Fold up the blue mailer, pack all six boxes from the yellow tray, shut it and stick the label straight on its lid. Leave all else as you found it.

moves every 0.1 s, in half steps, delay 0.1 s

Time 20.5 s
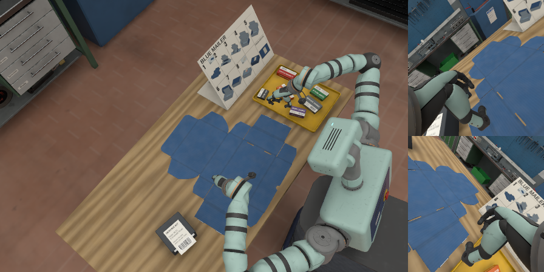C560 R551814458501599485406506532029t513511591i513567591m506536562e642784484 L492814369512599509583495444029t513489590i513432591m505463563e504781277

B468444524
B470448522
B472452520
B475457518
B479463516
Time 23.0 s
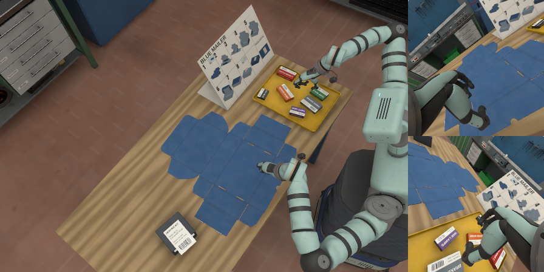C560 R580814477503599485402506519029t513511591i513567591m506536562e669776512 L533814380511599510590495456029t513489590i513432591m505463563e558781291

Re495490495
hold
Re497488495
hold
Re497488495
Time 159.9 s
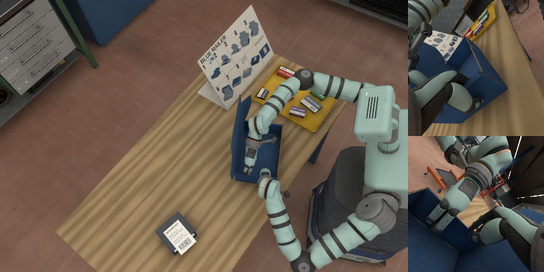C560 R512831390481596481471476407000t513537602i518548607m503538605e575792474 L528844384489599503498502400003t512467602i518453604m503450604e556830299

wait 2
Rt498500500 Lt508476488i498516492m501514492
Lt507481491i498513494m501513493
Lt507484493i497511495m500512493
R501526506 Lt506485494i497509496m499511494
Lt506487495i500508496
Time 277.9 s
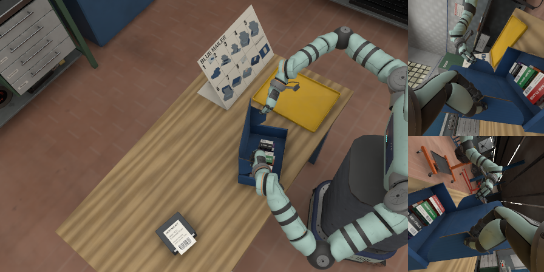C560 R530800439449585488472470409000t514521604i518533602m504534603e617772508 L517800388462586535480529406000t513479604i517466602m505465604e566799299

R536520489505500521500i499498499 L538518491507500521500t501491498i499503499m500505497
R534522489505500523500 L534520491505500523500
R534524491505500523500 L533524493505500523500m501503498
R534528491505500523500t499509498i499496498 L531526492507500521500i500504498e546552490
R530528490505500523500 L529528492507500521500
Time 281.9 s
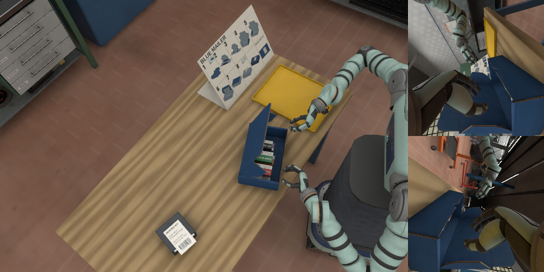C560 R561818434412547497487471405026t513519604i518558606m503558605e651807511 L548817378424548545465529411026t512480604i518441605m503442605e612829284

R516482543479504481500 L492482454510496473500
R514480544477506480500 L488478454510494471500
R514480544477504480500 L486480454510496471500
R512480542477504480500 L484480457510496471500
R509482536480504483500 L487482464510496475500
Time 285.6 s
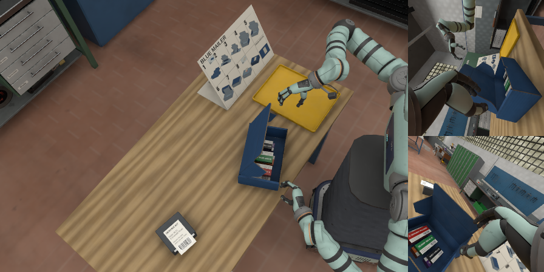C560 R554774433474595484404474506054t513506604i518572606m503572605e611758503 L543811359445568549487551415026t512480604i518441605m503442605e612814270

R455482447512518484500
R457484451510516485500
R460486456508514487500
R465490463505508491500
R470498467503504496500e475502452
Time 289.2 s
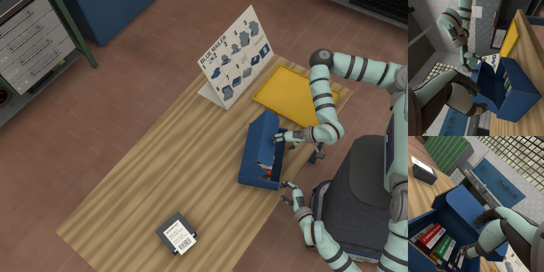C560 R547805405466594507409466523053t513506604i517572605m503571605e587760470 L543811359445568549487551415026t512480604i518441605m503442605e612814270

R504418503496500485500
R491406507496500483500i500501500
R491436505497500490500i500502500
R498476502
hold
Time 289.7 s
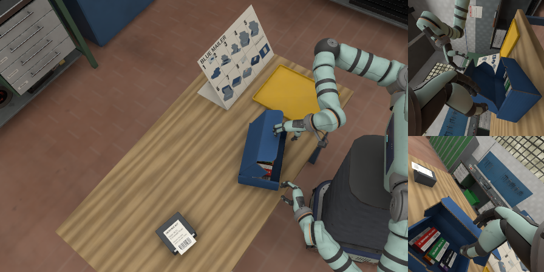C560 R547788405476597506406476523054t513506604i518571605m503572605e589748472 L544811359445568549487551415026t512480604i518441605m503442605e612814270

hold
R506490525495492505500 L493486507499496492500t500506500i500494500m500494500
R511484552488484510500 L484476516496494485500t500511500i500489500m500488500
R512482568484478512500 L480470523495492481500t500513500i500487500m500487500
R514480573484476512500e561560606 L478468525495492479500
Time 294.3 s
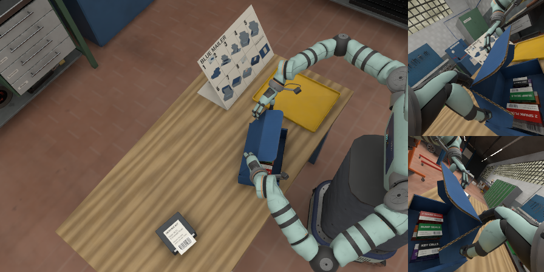C560 R531805441488594467419472449054t513506604i517572605m503572605e617781507 L517805386505594534547528417054t512494604i518427605m503428605e566792295

R519508493494502513500 L522506499511498508500
R527512492501500522500 L529512494509500522500
R530514490504500525500 L529514494506500525500t502499500
R527516492506500525500t501501500 L527518494507500523500t503499500
R525520492506500525500 L525520496506500525500i500502500
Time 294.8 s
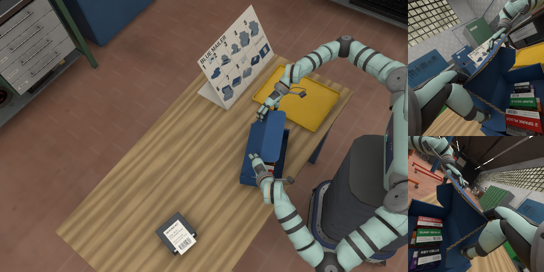C560 R536808439477590462422459452055t512505604i517574605m503572605e623787510 L522808386498590544546540421055t511495604i517426605m503428605e572798290

R522522491506500525500 L525522497506502525500
R521522493507500523500i501497500 L525522496506502525500i501505501
R523522493507500523500t501502500 L523524495504500525500
R523526493506500525500t502502501 L523524495504500525500i501505501
R519526495506500527500t501502501i500497501 L521524497506500525500
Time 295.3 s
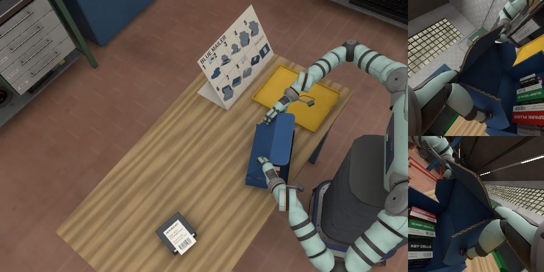C560 R540813438458585467432447450056t512505604i518574605m503572605e632796510 L527812385479585549536553423055t513495604i518426605m503428605e582808285

R517526494506500525500 L519526497506500525500t500498501i500503500
R513522496505500519500t500501500 L512522498505500519500
Ri500499500
Rt500505500i500496500m500498500
R498502500502500500500t500510500i500493500m500496500 Lt500497500m500502500
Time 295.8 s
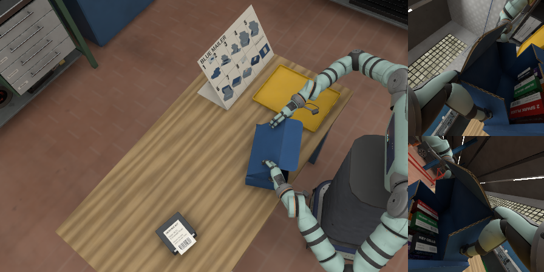C560 R545818437441575470444436447054t513507605i518573606m503572605e640808508 L531818384462576553524563427053t513494605i518428606m503428605e591816284

Rt500512499i500492500m500495500 Lt500492499i500505499m500503499
Rt501507500i500496500m500498500 Lt500487498i500507499m500505499
Rt501505499i500494499m500497500 Lt500490499
Rt501502499i500495499 Li500507500m500505500
Lt501496500i500506500
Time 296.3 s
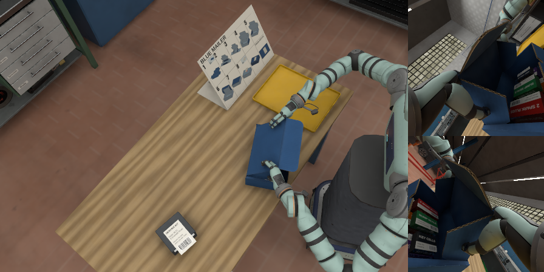C560 R544819437441575471445436447044t512512605i518570606m503568605e640808508 L531819384463576553524563426044t512488604i518431605m503432605e590816284

Rt501501500i500497500 Lt501498500i500504500
R502504498t501501500 L504504501t501499500e503510505
R504512499t501500500i500498500 L506514499i500503500m500499500e509512505
R506516499 L508516499t501499500i500502500
R508514497i500499500 L506514499t501500500
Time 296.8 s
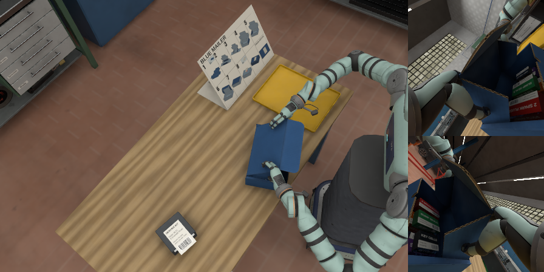C560 R544820437441575471445436447045t512510604i518569605m503566605e640809507 L531820384463576553524563426042t512489604i518432605m503435605e592818284

R521488509 L504510501
R539450526
R538440528499500496500t500499500i500501500m500503500
R523452520495502491500t500495500i500505500m500506500
R512462514492504485500m500506500
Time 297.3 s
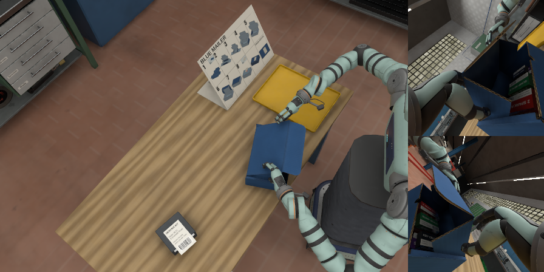C560 R551814441442576471444437447044t513511604i518568605m503567605e646802512 L532822384463576553524563426043t512489604i518432605m503434605e593819284

R508466511491506478500
R507470509490508472500i500501500 Li500501500
R507474509488510468500
R505476509488512468500
R503478507491514466500 L502498500
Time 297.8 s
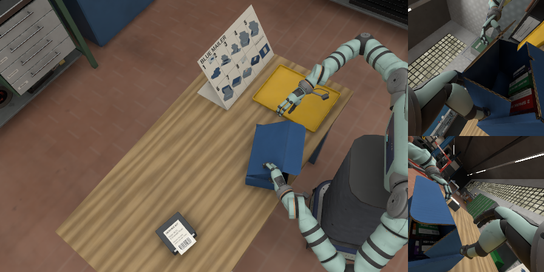C560 R554807444456584467429445455054t513506604i518573605m503572605e644791516 L532822384463576553524563426044t512489604i518432605m503434605e593819284

R501480504494516469500
R500482500498516473500 Lt501500500
R503486482503516476500
R508488461509518479500
R510486431513522482500
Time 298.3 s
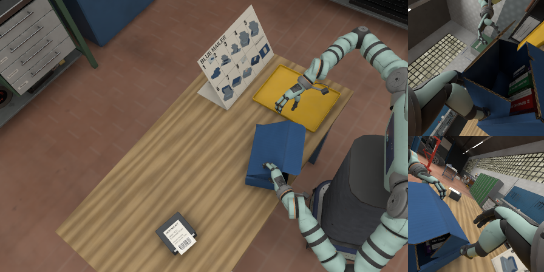C560 R555802444478592468410469471054t513506604i518573605m503573605e637782516 L532822384463576553524563426044t512489604i518432605m503434605e593819284

R512486403517522482500
R511486395518522484500
R509490398518524486500
R507500408516526486500
R504512418514526486500
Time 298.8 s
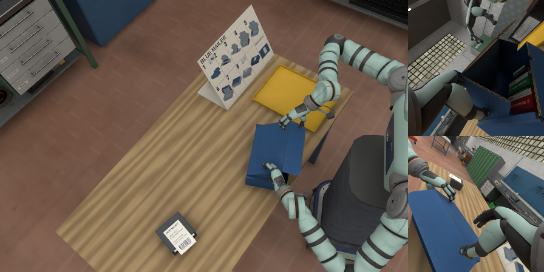C560 R557800420489598486402487488054t513506604i518573605m503573605e606774499 L532823384463576553524563426044t512490604i518431605m503434605e593819284

R499522435514524490500
R499526451513520494500
R502522472509512505500
R503514490505504519500
R506510501502500527500
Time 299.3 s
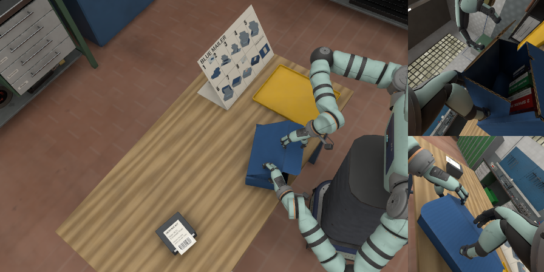C560 R557807403493600501400493507054t513506604i518573605m503573605e589765477 L532823384463576553524563426044t512490604i518431605m503434605e593819284

R508510503501500533500
R506508503501500535500
R506506501501500533500
R506506501502500529500
R506508501502500529500
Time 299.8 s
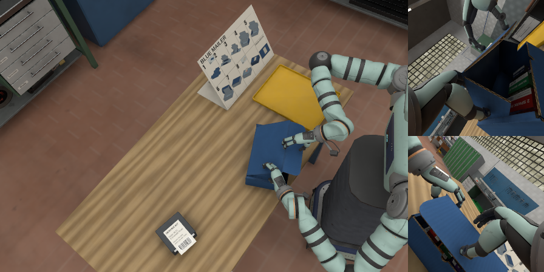C560 R557809404468595502406468507055t513506604i518573605m503573605e589770475 L532822384463576553524563426044t512490604i518431605m503434605e593819284

R506508503500500526500
R504510503500500526500t500501501e504548499
R500516502503500525500e508560501
R493522505503500523500e512554504
R493518505502500516500e510532503
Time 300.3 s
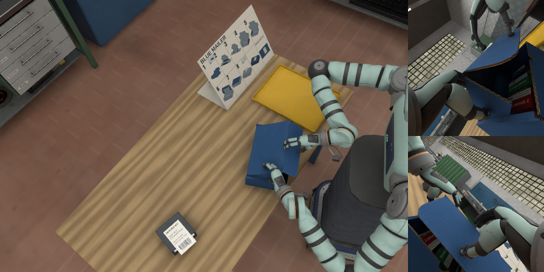C560 R557812404443582503418443506055t512506605i518573605m503573605e589781474 L532823384463576553524563426044t512490604i518432605m503434605e593819284

Rt500501500
hold
hold
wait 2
L504496503
Rt500500499 L503496505
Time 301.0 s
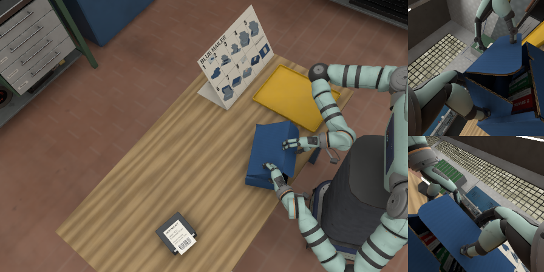C560 R556815404437578504422437505054t512506605i518573605m503573605e590786474 L532823384463576553524563426044t512490604i518432605m503434605e593819284

hold
hold
hold
Rt501500500 L499476482m500499500
L493460463500502500500t501505501i500493501m500492501
L486472468498502498500t500515500i500484500m500482501
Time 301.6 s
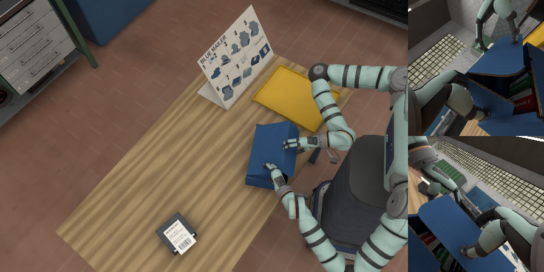C560 R555815404437578504422437505054t513506604i518573605m503573605e590786474 L532821382463576553524563426044t512490604i518433605m503434605e593817283

Rt500500501 L483488479499500494500t500519499i500483500m500478501
L482496487500496488500t500515498i500486498m500484499
L481498491498496484500
L480498495497496477500
L480498495496494475500
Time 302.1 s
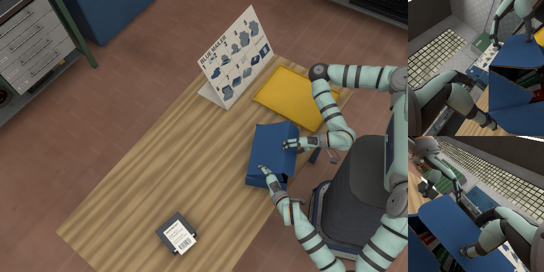C560 R556815404437578504422437505054t513506605i518573605m503573605e590786474 L527817376469580552530560426081t512510603i518412605m503411605e589808278

Rt500501500 L478500497496492471500i500499500
L478500499496492469500
L480500499497492467500
L480500501495492467500
L480502501495492467500
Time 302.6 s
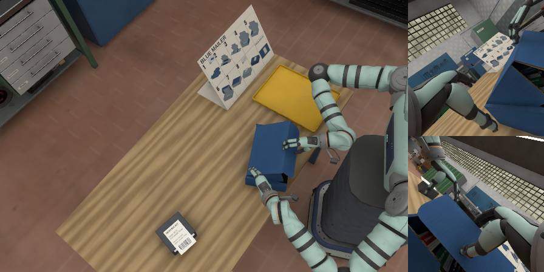C560 R556815404437578504422437505054t513506605i518573605m503573605e590786474 L521818375490587548550546427081t513511603i518411604m503410605e582802281

L481504503496494469500
L483504506496494471500
L485504506496494473500
L485504506497494477500
L487506508499494482500
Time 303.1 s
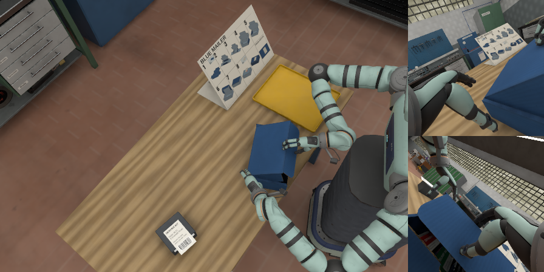C560 R556815404437578504422437505054t513506605i518573605m503573605e591786474 L516821376514588545566526429081t513511603i518411604m503410605e574797286

L491508509498496488500
Rt500501499 L493512509497498493500
L498532514
L503552519500500500500
L509564522
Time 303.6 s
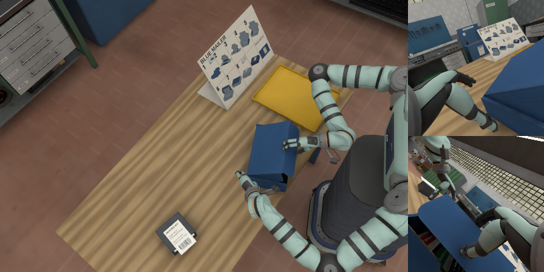C560 R556815404437578504422437505054t513506604i518573605m503573605e591786474 L514826378522587544570517431081t513511603i518411604m503410605e571798291

L513564522
L517544510
R500500502500500502500t500502501 L518522501
R495506503501502510500e504514503 L514506498
R487512506500502512500e508524503 L508502499
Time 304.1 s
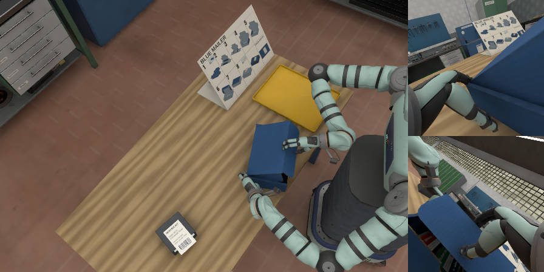C560 R555815404437578504423437505054t513506604i518573605m503573605e590786474 L517840382522587544570517431081t513511603i518409604m503410605e574806293

R479516507501502496500
R475516508499500482500 Li501505502
R483516506498500484500
R496518501499500492500 Li501506502
R502522500 Li501507502
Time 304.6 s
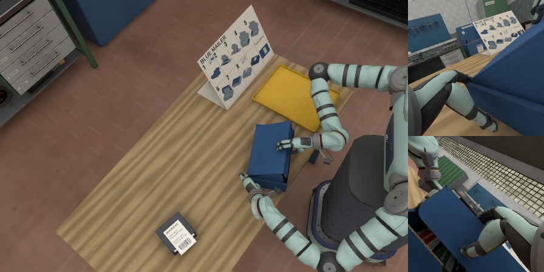C560 R550819406441581505419441507054t513506605i518573605m503573605e591786476 L517840381522587545570518431081t512511603i518408603m503410605e574806293

R506522501500500502500 Li501507502
R506520499498500498500e500502498
R506518499499500492500i500499500
R506514499500500488500t499504500 Li500504502
R506512499498500486500i500498500
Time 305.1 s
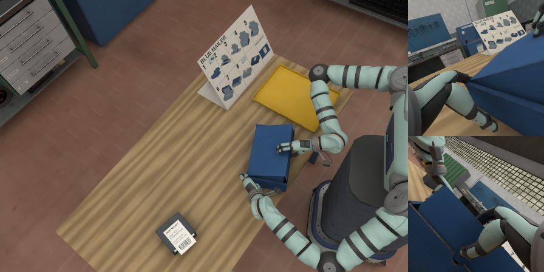C560 R551824405443582504418443507057t513504605i518574605m503573605e591788475 L517840381522587544570517431081t512511603i518411604m503410605e574806293

R504508501t500504500m500499501
R504504501i500498500
Rt500501500i500498501 Li501507502
hold
R502500500501498496500i500497500m501498500
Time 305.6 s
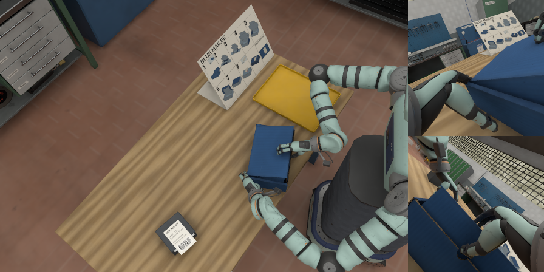C560 R552827405449586504414449508054t512507605i518573605m503574605e592788475 L517840382522587545570518431081t513511603i518410604m503410605e574806293

R502498502500500486500i500497500
R501494506498500473500t500499500e497468510
R503490507497500467500 L504498501
R503490507497500467500i500499500 Li500505501
R503494505497500479500m499499500 Li500505501
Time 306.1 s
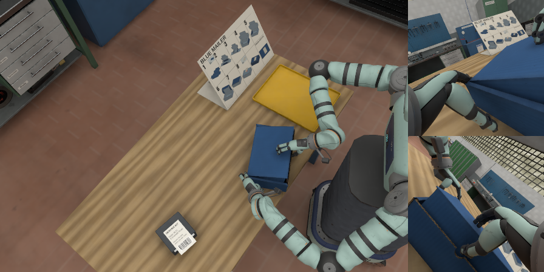C560 R553826406464593503407464508053t512507605i518572605m504573605e591782477 L517840381522587544570517431081t513511603i518413605m503410605e574806293

R504496503499500494500 Li499505501
Li499504501
Li499504501
R502498502499500492500i500501500 Li500504501
R501496506499500478500 Li500504501
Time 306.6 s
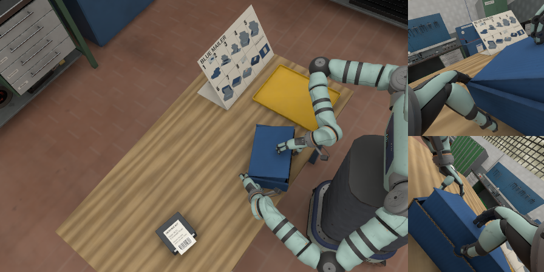C560 R553825406473596502404473508053t512507605i518571605m503573605e591780478 L517840381522587544570517431081t513511603i517418606m503410605e574806293

R501498506498500469500 Li500504501
R504500503498500473500
R506502501497500477500
R508504499497500477500
R508508499498500473500
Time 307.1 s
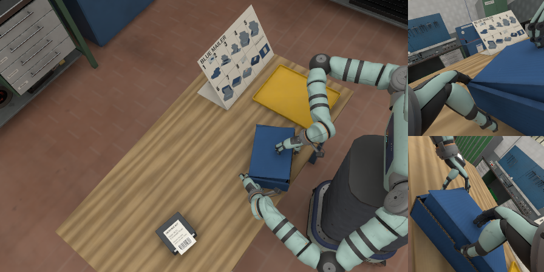C560 R554826407495600500400495508054t512507605i518572605m503574605e591776479 L517840381522587544570517431081t513511603i517421606m503410605e574806293

R508514497499500467500 Li500501500
R506514499498500469500
R504508499497500475500m500498500 Li501500500
R504504499498500484500
hold
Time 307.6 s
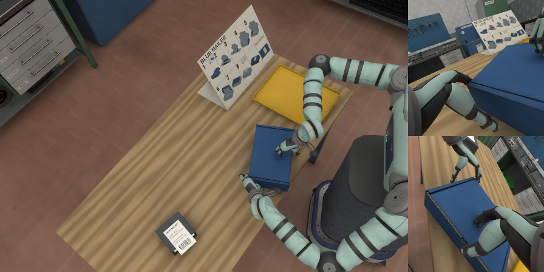C560 R556829406521598499403521508053t512507605i518573605m503572605e590776477 L517840381522587544570517431081t513511603i517421606m503410605e574806293

R504502501m500501500 Li500499500
hold
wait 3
Li500496499
Li500493498
Li500492498
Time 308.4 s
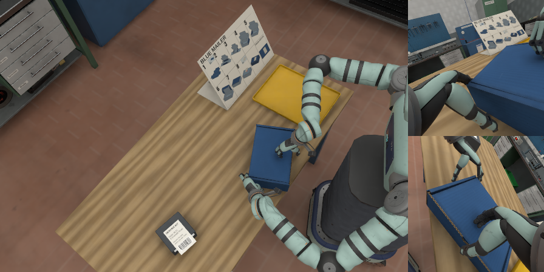C560 R556829406524597498403524508054t512507605i518573605m503572605e590776477 L517840381522587544570517431081t513511603i518418606m503410605e574806293

hold
hold
R505476505t500497500i501501500m500502500 L500490498500496500500
R505452509498500500500t500492500i501508500m500508500 L497478492500492500500
R500462514496498501500t500487500i500513500m500513500 L498456484
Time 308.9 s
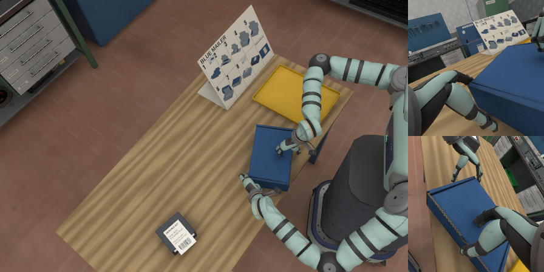C560 R556828406524597498403524508054t512506605i518573605m503573605e590774477 L517840381522587544571517432081t513511603i518411604m503410605e574806293

R495484523495496503500t501486499i499512500m500515500 L501438478
R489496535491494507500i499508499 L505436477
R482498544484492510500 L510446475
R476500555482488512500t500498499i500502499 L515466480502500502500
R471502560480486513500 L521488483501498506500
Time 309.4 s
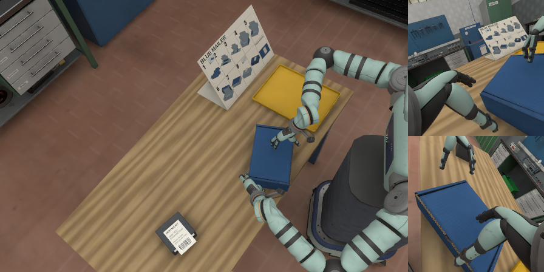C560 R553823413520598491402520501081t513491604i517588605m503589606e595775487 L517826375520587545573517434081t513511603i518411604m503410605e575798286

R469502564475484517500 L526498486503494508500
R466502568473484518500 L532498488504492513500
R466502570475484519500 L536500489504490517500
R464504568475484517500 L538500491503488519500
R465506564475484517500 L539502496505488521500
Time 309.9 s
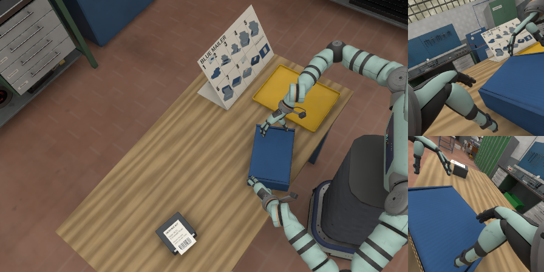C560 R542824432507595470402502482081t513490603i518589604m503590605e612786503 L525825371505587548575529440081t513511603i518411604m503410605e583797277

R467506558477486517500 L541502498507488523500
R472504551480488513500 L542502500505488523500
R478506543484490512500 L542502502503488523500
R486506530488494510500 L542504504503488521500
R491508519493496507500 L541504508503488519500
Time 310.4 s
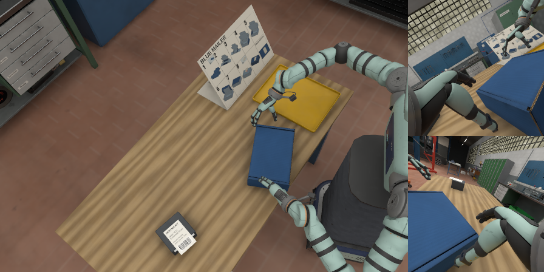C560 R533826446500588452405485472081t513490603i518589604m503590605e621793506 L535826370481584551573547450081t513511603i518411604m503410605e597809273

R495524507 L550508517499488518500
R498538498 L557512528497488518500
R501548494 L556514532496490514500
R501550494 L547516535496492512500
R509538495 L522514544
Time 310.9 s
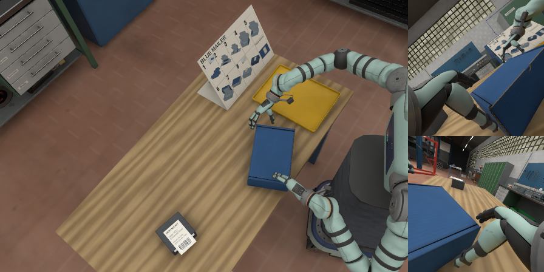C560 R532836447499587451406482471081t513490603i518589604m503590605e622799504 L548829377463580547570557457081t513511603i518411604m503410605e614829283

R517524494500500500500 L495510546
R512510498 L492506527
L497500508
hold
hold
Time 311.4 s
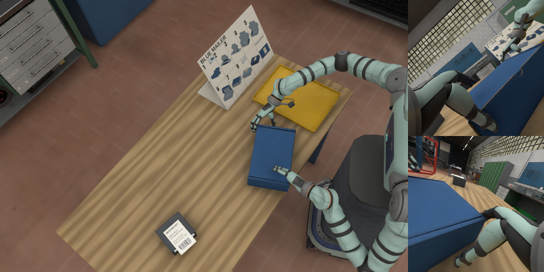C560 R534841446499587450406482471081t513490603i518590604m503590605e623803503 L548832384461580546569558458081t513511603i518411604m503410605e616836293

R502498498i500499501
R502498498
R503498496i501498501 L502498498
L503498496
R503498496i501497501
hold
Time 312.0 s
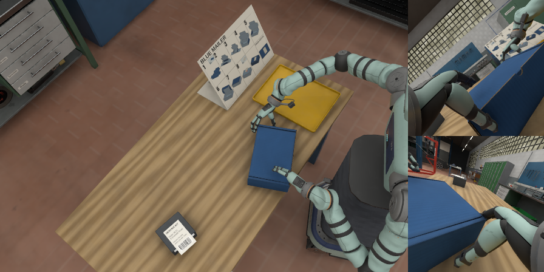C560 R534841446499587450406482471081t513490603i518590604m503590605e623803503 L548832384461580546569558458081t513511603i518411604m503410605e616836293

Ri500498500
hold
R504498499500502500500 L492498497500502500500
R510496501500506500500i500501500 L477498495500508500500
R514496502500510500500i500502500 L465498491500512500500
R514498500500512500500 L459496490500512500500
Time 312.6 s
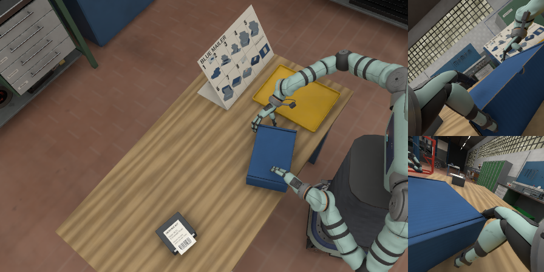C560 R535841446498587450405483474081t513490603i518588604m503590605e624802504 L545832383463580548568558455081t513511603i518411604m503410605e612834291

R514498500500512500500 L455496491500514500500
R512498500500512500500 L452496493500516500500
R512498498500512500500 L451498493500516500500t500498501
R512498498500512500500 L448498495500516502500t499497501
R513496496500512500500 L450496497502516502500
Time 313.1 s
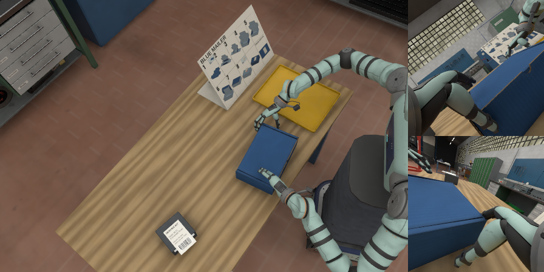C560 R538841446492587451403483486081t513490603i518590604m503590605e629802506 L532832381471580552561558445081t513512603i518411604m503410605e597820283

R513496496500512500500i499499500 L452496497500514500500
R511496494500512500500 L454496499500514500500t499498500
R511498492500512500500 L455496502500516500500
R511498492500512500500i501501500 L459496502500514500500t498497500
R509498493500510500500i501501500 L465496501500510500500t499498500
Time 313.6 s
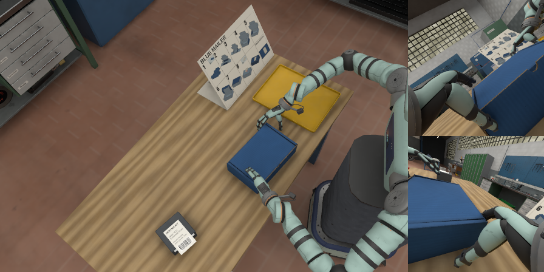C560 R541841445486587452402483497081t513490603i517589604m503590605e632805506 L518832382478580557552558437081t513510603i518411604m503410605e579799281

R502488500 L485488490500506500500t499499500
R490474511 L512478475
R490454513 L524462471t500501500
R497434506 L520442477t500502500
R504422499 L510430485
